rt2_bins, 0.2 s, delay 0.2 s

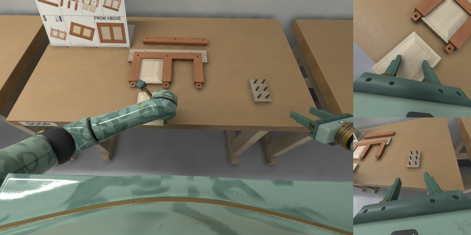R 365 -398 1007, 79 21 -58, 26 -97 0, 60. L 455 114 895, 50 34 -80, 55 -83 0, 55. Base. Camera 96 1 1469, 47 1 -88, 2 -100 0

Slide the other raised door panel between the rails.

0 128 128 128 128 128 128 117 128 128 128 128 128 128 126 128 128 128
